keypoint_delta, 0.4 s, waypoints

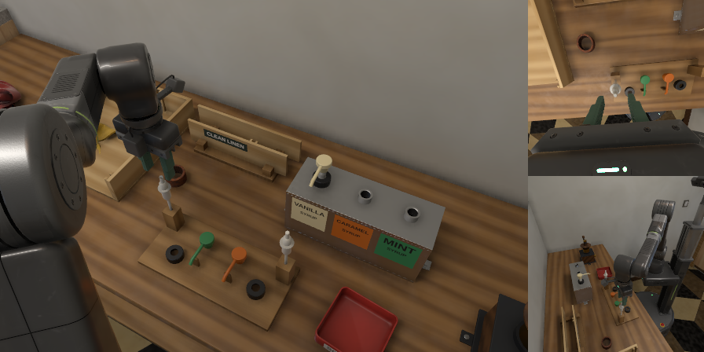R -212 596 532, 0 100 0, 88 0 -48, 42. Camera 805, -1 76 65, 100 1 0

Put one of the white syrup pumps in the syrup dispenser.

R500546501
